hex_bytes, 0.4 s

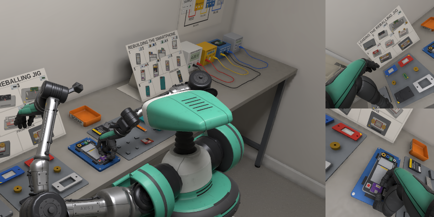R -105 1045 1346, 1 96 -30, -72 21 66, 9, tips 17 29 107, 18 62 107, 7 44 65, -10 41 58, -22 40 53. L -304 774 1101, 0 100 0, 76 0 -65, 96, tips 15 12 123, 21 -106 124, 4 -106 125, -13 -107 122, -28 -104 102. Base. Camera 1055, 6 50 86, 99 -12 0

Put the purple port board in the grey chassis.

803803805800800800EB88007E18127FF82780280080D8028008008007FA80C800800800800800800800000800800800800800800800800800800800800800800800800800800
